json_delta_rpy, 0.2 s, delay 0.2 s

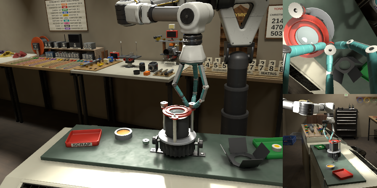R 528 -273 1037, 0 0 -100, -23 97 0, 18, tips 0 -15 198, 14 8 199, -14 7 199. Base. Camera 1385 -335 1364, -94 -12 -32, -11 99 -5

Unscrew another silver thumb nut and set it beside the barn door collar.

{"arm": {"position": {"x": 0.3, "y": 0.3, "z": 0.1}, "rotation": {"roll": 0.1, "pitch": -0.1, "yaw": 23.6}, "grip": 0.02}}
